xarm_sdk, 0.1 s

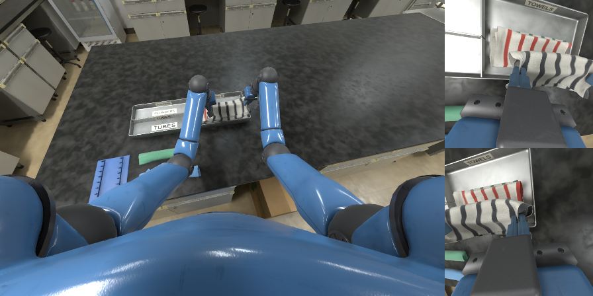R 723 -132 910, 35 23 -91, 24 -96 -15, 5. L 684 72 911, 41 -8 -91, 12 -98 14, 3. Base. Head 0 60. Camera 97 0 1489, 50 0 -87, 0 -100 0
right.set_servo_cartesian([723.4, -131.7, 909.9, -170.9, -23.0, 10.6])
right.set_gripper_position(42)
left.set_servo_cartesian([684.0, 72.1, 910.7, 171.1, -23.1, 10.4])
left.set_gripper_position(26)
base.move(0.0, 0.0, 0.0)
head.move(0.0, 59.9)

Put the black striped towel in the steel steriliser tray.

right.set_servo_cartesian([740.6, -113.7, 906.5, -171.0, -23.3, 10.8])
right.set_gripper_position(38)
left.set_servo_cartesian([701.2, 90.1, 906.3, 171.2, -23.2, 10.4])
left.set_gripper_position(30)
base.move(0.0, -0.1, 0.0)
